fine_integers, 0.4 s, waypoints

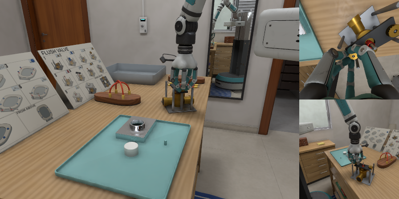R 556 -24 110, -1 0 -100, -47 -88 0, 21, tips 0 -16 147, 17 -17 146, 30 5 145, 0 10 142, -2 -1 138. Base. Camera -30 593 372, 75 -56 -35, -60 -80 -1
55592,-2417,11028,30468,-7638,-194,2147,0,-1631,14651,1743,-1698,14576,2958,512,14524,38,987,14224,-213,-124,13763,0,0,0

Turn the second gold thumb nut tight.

56238,-2890,10688,30304,-8219,7,629,0,-61,13685,-563,266,13178,-401,-539,13072,470,-638,13175,295,64,13456,18,-21,-7
